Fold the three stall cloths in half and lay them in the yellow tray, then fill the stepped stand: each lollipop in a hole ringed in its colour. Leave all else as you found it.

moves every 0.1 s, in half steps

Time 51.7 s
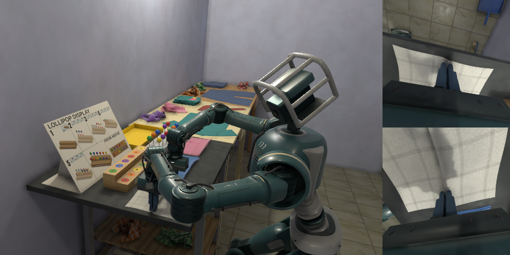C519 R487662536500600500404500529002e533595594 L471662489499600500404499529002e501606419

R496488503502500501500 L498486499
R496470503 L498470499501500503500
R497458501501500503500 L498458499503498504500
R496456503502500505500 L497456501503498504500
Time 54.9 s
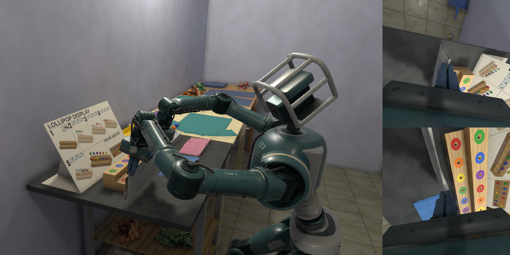C519 R464630543475596508408474528002e535582588 L449630495475597508408474528002e499594427

R503522499503500506500 L503524499502500505500
R508526498502500508500 L505528498502498508500
R514526496501500510500 L512528495501500510500
R516524495502500508500 L517524493502500508500
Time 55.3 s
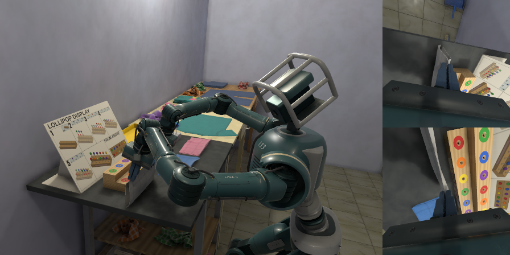C519 R466636542469595509409468527002e535583591 L450636495470595509409468528002e500597423

R520520493502502508500 L522522494502500508500
R522520494502502508500 L522522494502500508500
R523520495502500508500 L523520492502500508500
R524520493502500508500 L523520492502500508500
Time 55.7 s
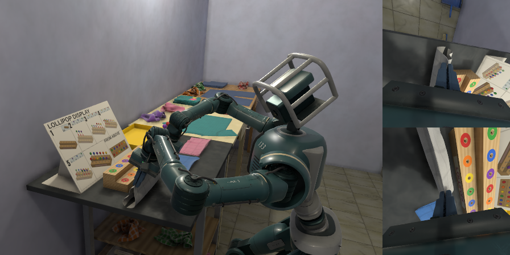C519 R471641541464593511412462527002e536583594 L455640493464593511411462527002e503600418

R523518492502500508500e504492505 L524520493503500506500
R522518494503500506500 L523520492503500506500
R523520495503500506500 L523520492502500508500
R524522493502500508500 L523520492501500507500
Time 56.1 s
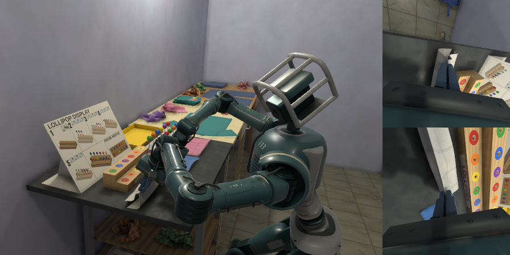C519 R476645539459590513414457526002e537582595 L460645492459590513414457526002e505602413

R522520494502500508500 L523520492501500507500
R522520494503500506500 L522522494502500508500
R522522494502500505500 L522522494503500506500
R522524494502500505500 L522522494502500505500
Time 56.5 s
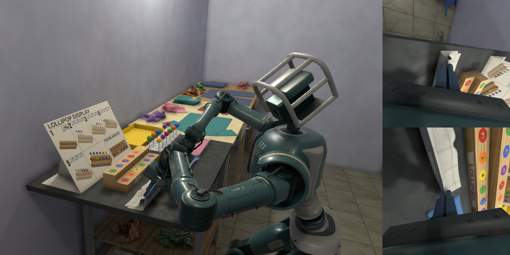C519 R481649538454587514416452525002e537582596 L465649490454588515416452525002e508604409

R522522494502500508500 L520522493502498508500
R522522494502500508500 L520522493502498508500e511504483
R520522493503500506500 L520522493501500507500
R520522493503500506500 L520520493501500507500
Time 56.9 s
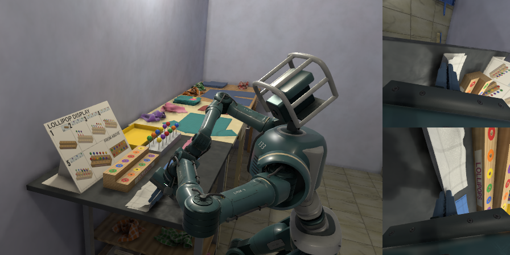C519 R486654536449585516419447525002e537583595 L470654489449585515419447524002e510606406

R519520494502500505500 L519522494502500505500
R516516495502500505500 L516518495502500505500
R513514498502500505500 L512514495503500504500
R508510498 L509508496501500503500
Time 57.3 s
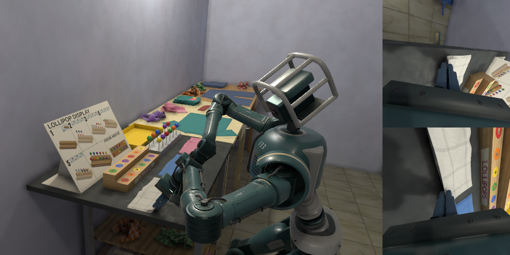C519 R489658535445582517421443524002e536584594 L474658488446582517421443523002e512608404

hold
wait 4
L498500499
hold
R502500501
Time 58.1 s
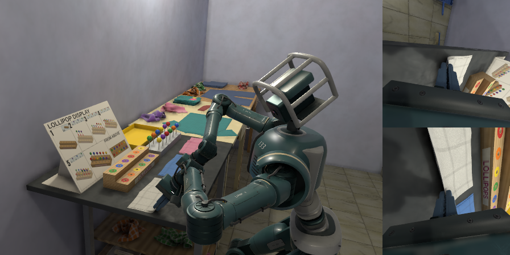C519 R490659535445582517421443524002e535585593 L474659488445582517421443524002e512608404

hold
hold
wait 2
R500500500500500500510 L501500498500500500510
R500498500502500501516 L501498498500500500516
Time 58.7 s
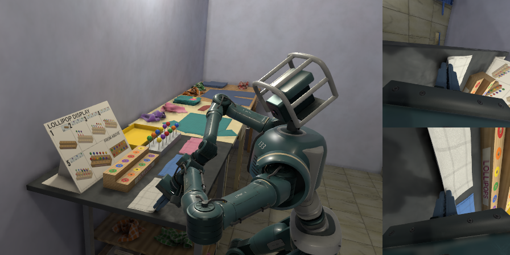C519 R490659535445582516421443524005e536585593 L474659487445582517421443524007e512608403

R500496500 L500496500
R500496500500500500500 L500496500
R504496497 L503498499
R508496498 L508496498
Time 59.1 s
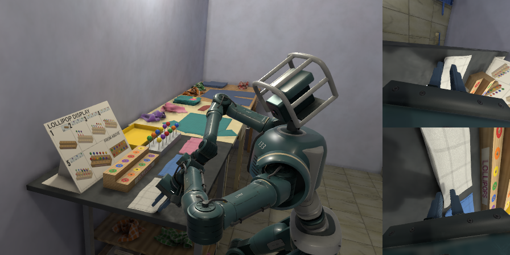C519 R490658535445582517422443524018e536584593 L474658487445582517421443524018e512608403

R516496495 L516494495
R523494492 L524494493
R528488490500500500503 L527488492
R528480490500500500506 L527480492500500500506
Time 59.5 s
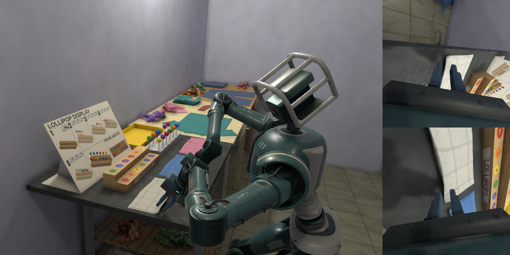C519 R495656533445582517422443524018e536583593 L479656486445582517421443524018e514608401

R524470493 L524472493
R519464494500500500510e511472497 L519466494500500500504
R511464497 L511464497
R504470497 L503468499
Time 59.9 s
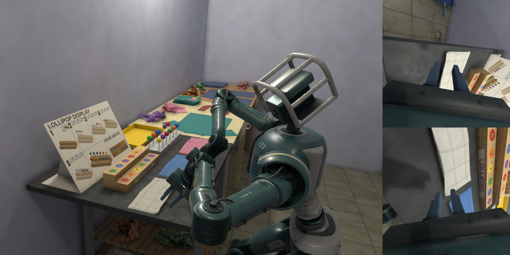C519 R499649532445582517422442524025e538578593 L483649485445582517421443523028e516605400

R499482502 L500482500
hold
hold
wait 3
R500496500 L500496500
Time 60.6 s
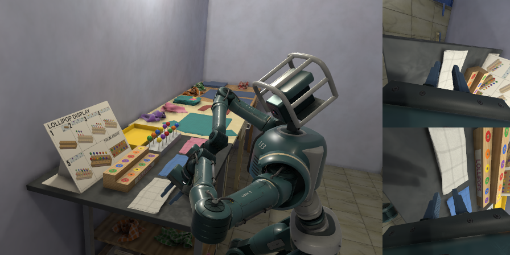C519 R499647532445582517422442524028e539577593 L483647485445582517421443524028e515604400

R500486500e499486497 L500486500e501480498
R500472500e498470499 L500470500e501464498
R500458500e498458499 L500458500e501456498
R501450498e502452501 L500450500e500454500
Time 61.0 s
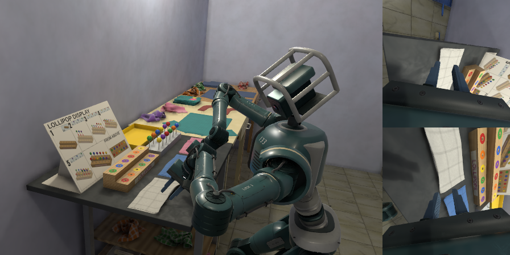C519 R499641532445582517422442524028e539571593 L483641485445582517421443524028e516598400

R500448500e504452500 L500448500e500454500
R500454500e502458501 L500454500e500460500
R500460500e500462500 L500460500e500462500
R500464500e498462499 L500464500e500462500
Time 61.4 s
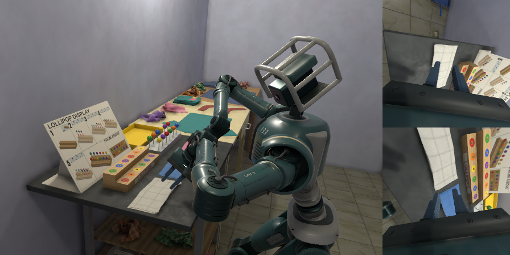C519 R499630532445582517422442524028e539561593 L483630485445582517421443524028e516588400

R500462500e498460499 L500462500e500460500
R500458500e500458500 L500458500e500456500
R500460500e500458500 L500460500e500458500
R500468500e496462498 L500468500e500462500
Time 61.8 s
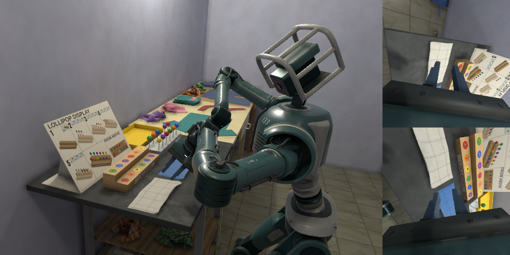C519 R499621532445582517422443524028e539552593 L483621485445582517421443524028e516579400

R500484500e496478498 L500482500e500476500
L500496500
hold
hold
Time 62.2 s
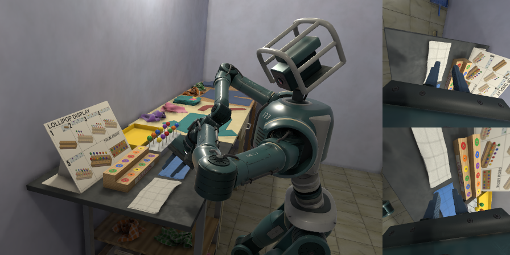C519 R499620532445582517422443524028e539549593 L483619485445582517421443524028e516576400

hold
hold
B499499502
B498496508
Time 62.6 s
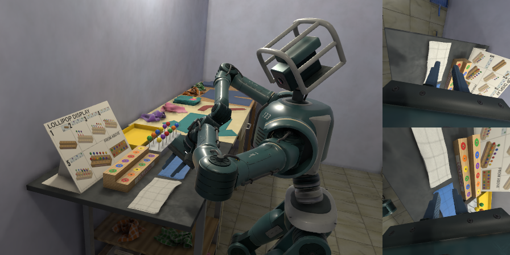C519 R499619532445582516422443523028e539549593 L484619484445582516421443523028e516576400

B496492516
B494488525
B492484533
B491479540
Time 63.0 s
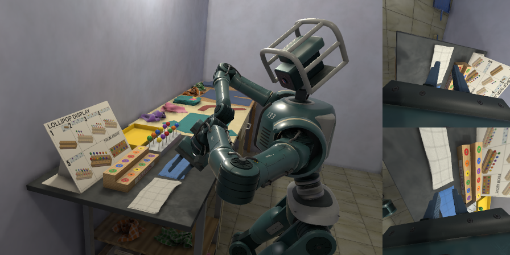C519 R502619528444582512420443517028e536549593 L490619479444582512420443516028e527576398

B489476546
B487473553
B486470559
B486467563
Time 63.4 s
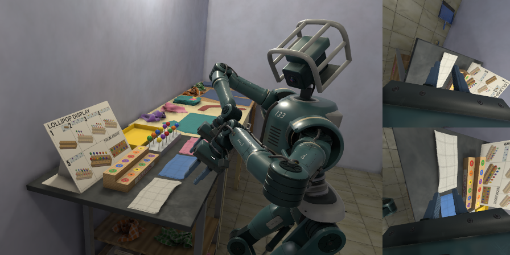C519 R508619522443582502418442503028e532549591 L505619472443582502418443503028e554576398

B485465567
B484463571
B484462573
B484462575
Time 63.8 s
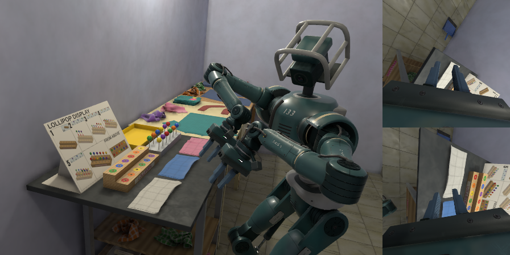C519 R517619516443582490420442485028e525549589 L525619467444582490419443485028e588576405

B484461575
B483461575
B483462574
B484463572
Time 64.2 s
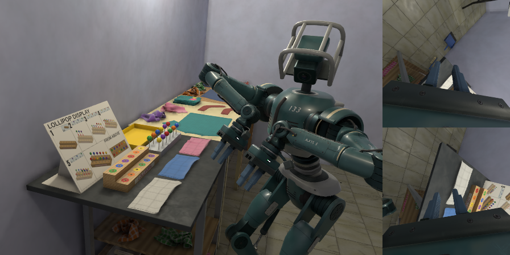C519 R529619512447582477425442467028e520549584 L548619466447582477425443467028e623576420

B485465569
B486467565
B487469560
B487472554
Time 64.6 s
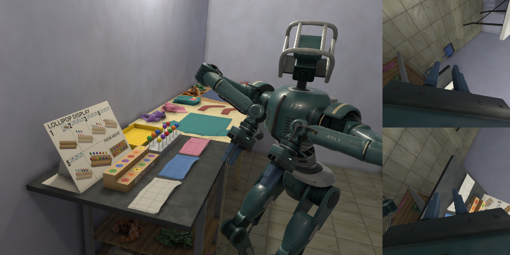C519 R538619510453582467433442453028e516549580 L566619468453582467433443453028e650576439

B488475549
B490478542
B492482535
B493486527
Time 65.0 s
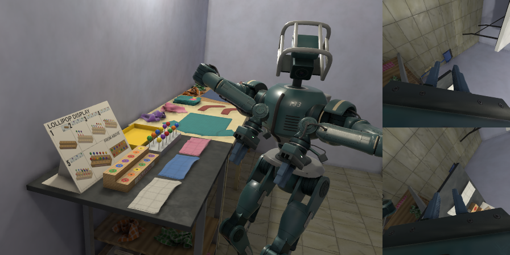C519 R545619510457582462439442446028e513549576 L577619472457582462439443445028e665576455

B495491520
B497495512
hold
hold
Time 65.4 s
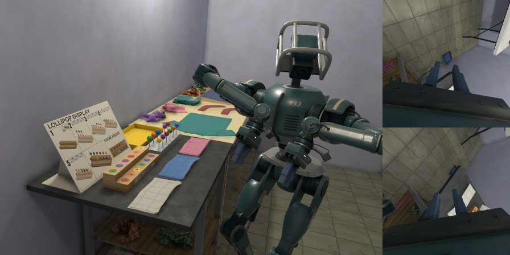C519 R546619510458582460441442444028e513549575 L580619473458582461441443443028e670576460

R492502502499508497500
R485506508497516496500
R475510512495524493500
R468514512494532490500
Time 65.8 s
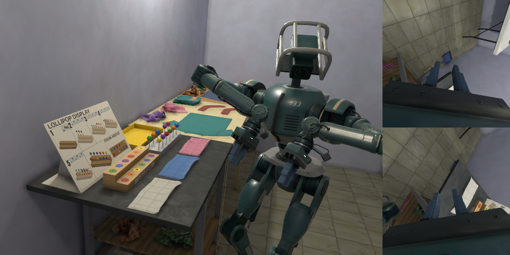C519 R542621512456583464431444455028e512550576 L580619473458582461441443443028e669576459

R466514513494534490500
R466514513495534493503
R467514514495536493500
R467514514494536490500
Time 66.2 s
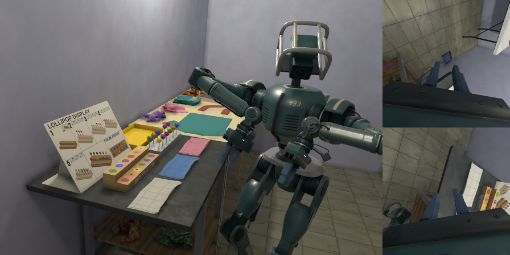C519 R535624515454584473418448477031e509554578 L580619473458582461441443443028e669576459

R465514515494534490500
R466514516494534490500
R467514514494534490500
R468514512493534492500
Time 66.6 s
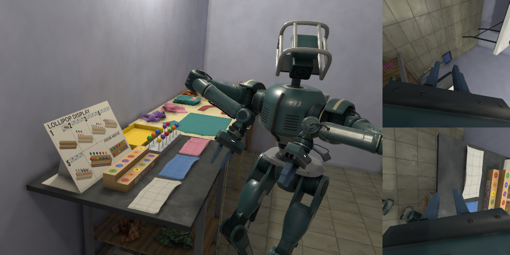C519 R527627518454587481411454502031e505557582 L580619473458582461441443443028e669576459

R467514514493536492500
R467514514494536490500e489508517
R467512514494534490500
R469512515494534490503
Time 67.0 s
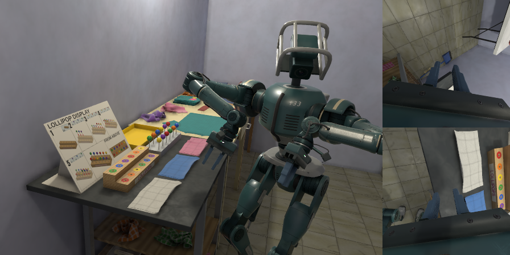C519 R520630521457590489412461528031e502560586 L580619473458582461441443443028e669576459

R469514515496534491500
R468514512496534491500
R468514512493534492500
R468514512493534492500
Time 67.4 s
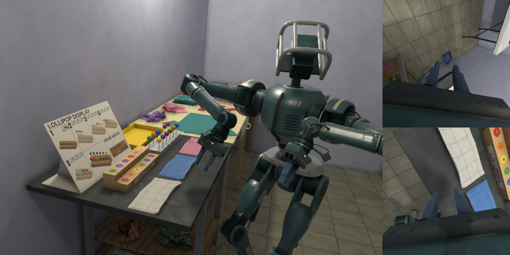C519 R513633524461592496421469552034e500563590 L580619473458582461441443443028e669576459

R469514515494536490500
R470514513494536490500
R470514513494534490500
R468514512494534490500
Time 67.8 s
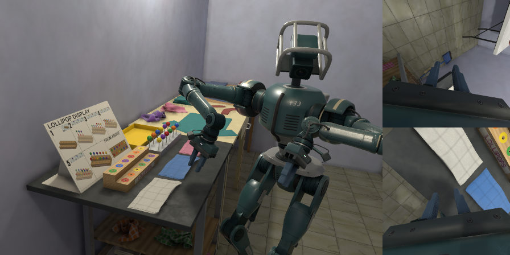C519 R506636527469595501435478573034e497567594 L580619473458582461441443443028e669576459

R468514512493534492500
R471514511493534492503
R471514511494534490500
R470512513494534490500
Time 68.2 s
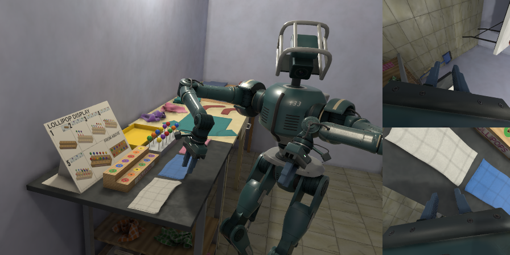C519 R500639529476597504456486588037e496570598 L580619473458582461441443443028e669576459

R470514513496534491500e496506516
R469514511496534491500
R469512511493536492500
R471514511493536492500
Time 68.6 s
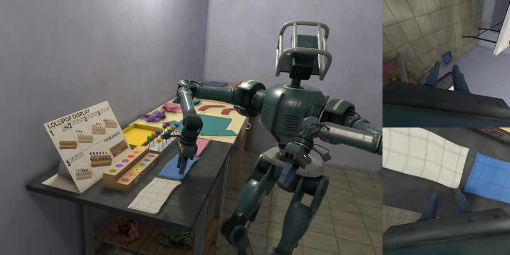C519 R493642532484599505480492598037e495572602 L580619473458582461441443443028e669576459

R469514511494534490500
R469514511494534490503
R469514511494534490500
R469512511493534492500
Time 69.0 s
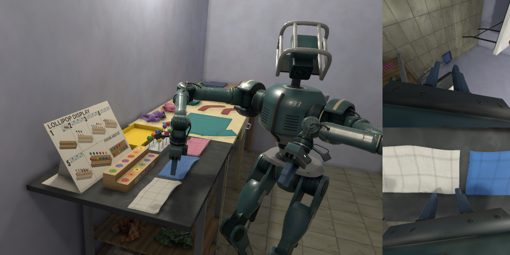C519 R486645534493600503506497600040e494575606 L580619473458582461441443443028e669576459

R469516511493534492500
R469522511494534490500
R472538510495526493500
R476552507497516496500
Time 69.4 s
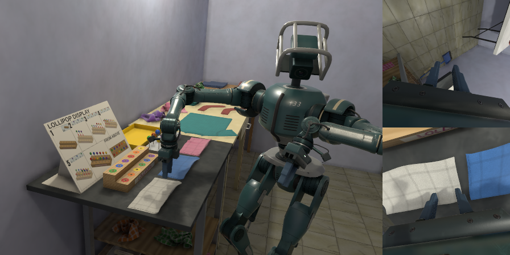C519 R480652536500600500528500596040e493579608 L580619473458582461441443443028e669576459

R484548505
R492534502
R495518502
hold
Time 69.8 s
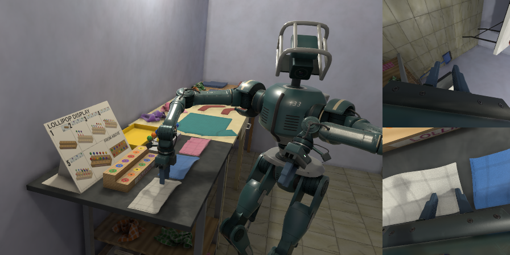C519 R478658537500600500529500596040e493583608 L580619473458582461441443443028e669576459

hold
hold
R503504499
R500512500
R500518500
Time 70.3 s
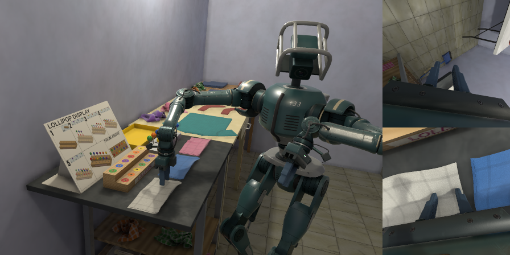C519 R478660537500600500529500596040e493584607 L580619473458582461441443443028e669576459

R500518500
R500514500
R500512500
hold
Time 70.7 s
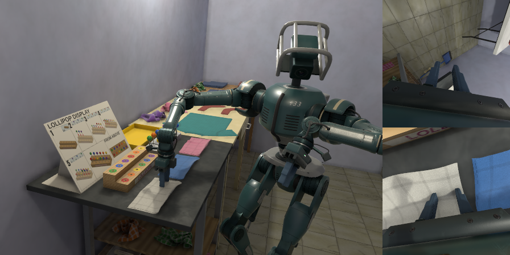C519 R478662537500600500529500596040e494585607 L580619473458582461441443443028e669576459

R500510500500500500497
R500508500500500500490
R500508500498500499504
R500510500498500499509
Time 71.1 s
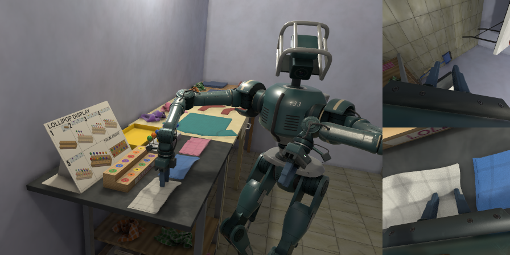C519 R478661536500600500529500596039e493585607 L580619473458582461441443443028e669576459

R501510503
hold
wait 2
R502510505501502498494
hold
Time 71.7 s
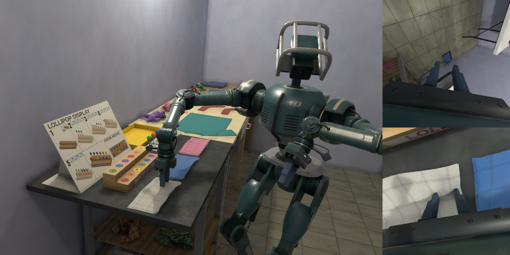C519 R478661537500600500529500596034e494585607 L580619473458582461441443443028e669576459

R499508502500500500500
hold
R500508500500500500495
hold
R500508500
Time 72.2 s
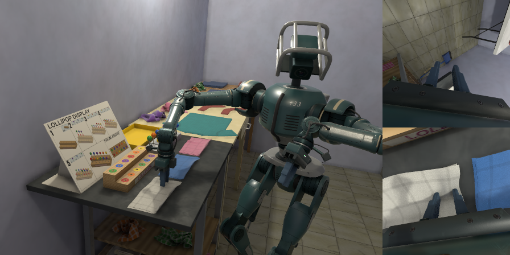C519 R478661537500600500529500596029e494585607 L580619473458582461441443443028e669576459

hold
R500508500500500500494
hold
hold
hold
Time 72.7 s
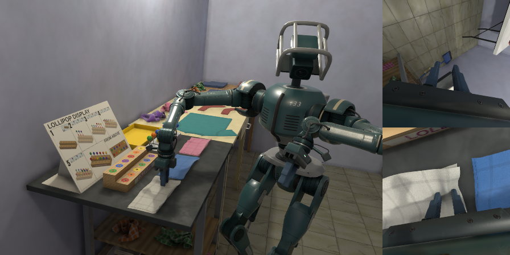C519 R478661537500600501529499596024e494585607 L580619473458582461441443443028e669576459

R500508500498500499494
hold
hold
hold
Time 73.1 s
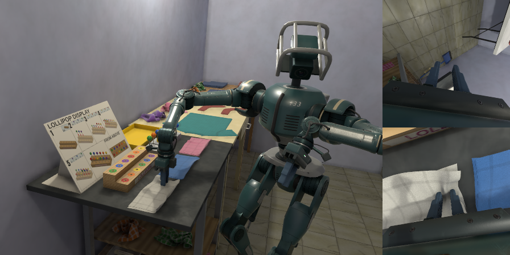C519 R478661537500600500529500596019e494585607 L580619473458582461441443443028e669576459

R500508500500500500495
hold
hold
hold
R500508500500500500493
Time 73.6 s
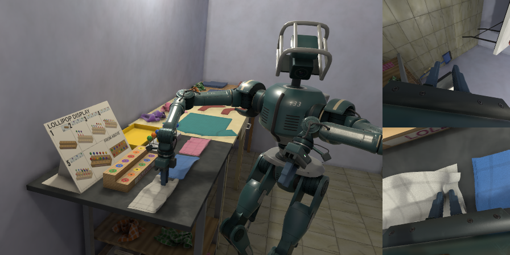C519 R478661537500600500529500596010e493585607 L580619473458582461441443443028e669576459

R500508500500500500493
hold
hold
hold
hold
hold
hold
hold
R499510502
hold
R499508502
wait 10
R499510502
hold
R499508502
hold
hold
hold
hold
hold
hold
R499510502
hold
R499508502
hold
hold
hold
hold
hold
hold
R499510502
hold
R499508502
hold
hold
hold
hold
hold
hold
R499510502
hold
R499508502
hold
hold
R499508502500500500509
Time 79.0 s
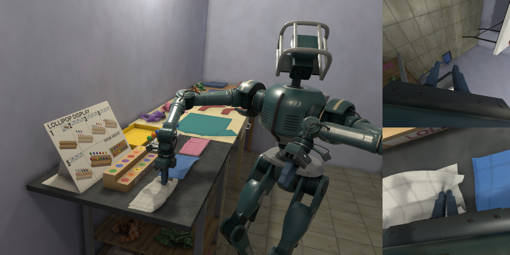C519 R478661537500600500529500596005e494585607 L580619473458582461441443443028e669576459

hold
hold
R501506503
R501508503500500500506
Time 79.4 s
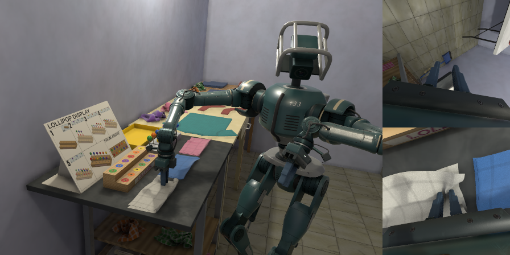C519 R478661536500600500529500596018e494585607 L580619473458582461441443443028e669576459

hold
hold
R500506504
R502506505501500498505
R500508504
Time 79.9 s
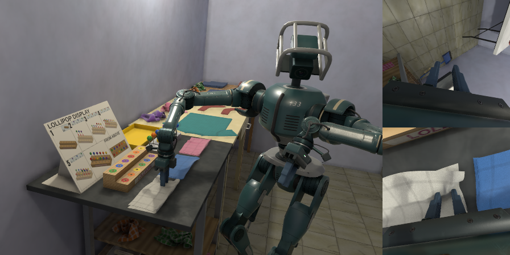C519 R478661536500600500529500596025e493585607 L580619473458582461441443443028e669576459

hold
hold
R500506504502500501506
hold
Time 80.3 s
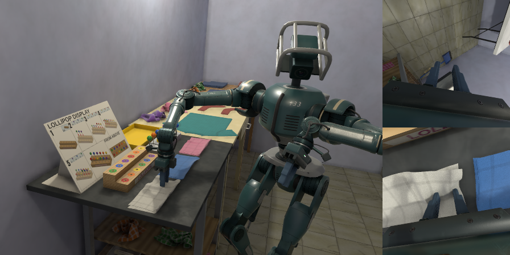C519 R478661536500600500529500596030e494585607 L580619473458582461441443443028e669576459

hold
R501508503
R501508503501500498505
hold
hold
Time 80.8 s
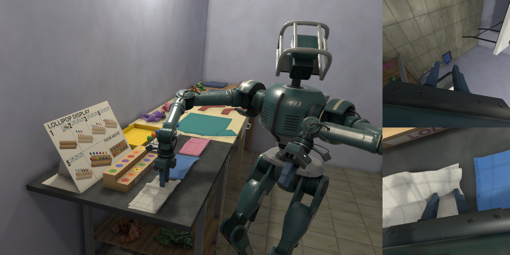C519 R478661536500600500529500596035e494585607 L580619473458582461441443443028e669576459

hold
R502506505500502500505
hold
R500508504
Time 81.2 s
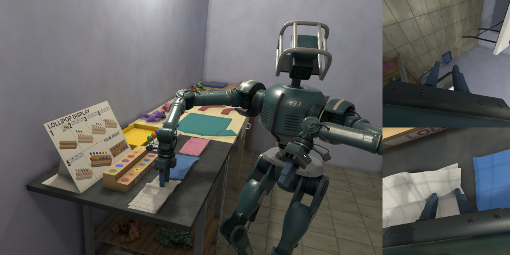C519 R478661536500600500530500596040e493585607 L580619473458582461441443443028e669576459

hold
hold
R500506504
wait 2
R500498504
R500490504
R499480502
